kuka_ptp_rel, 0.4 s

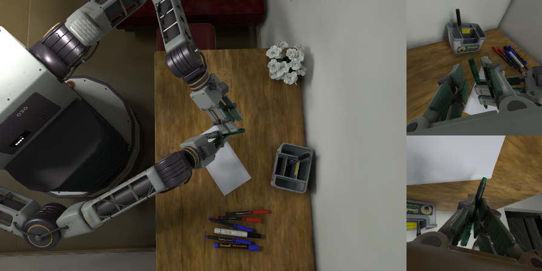R joints 81 -13 -67 63 80 -60 11, 550 382 84, 8 75 -66, -87 38 32, 10. L joints -28 76 50 131 68 -64 -116, 548 426 144, 83 -5 -55, 26 -84 47, 35. Torso joints 45. Camera 622 215 1150, -10 12 -99, 73 68 1

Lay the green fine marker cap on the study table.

R: GRIP(0.0)
L: PTP_REL {A1 -0.78, A2 2.81, A3 -3.25, A4 -2.18, A5 -1.85, A6 4.08, A7 1.77}
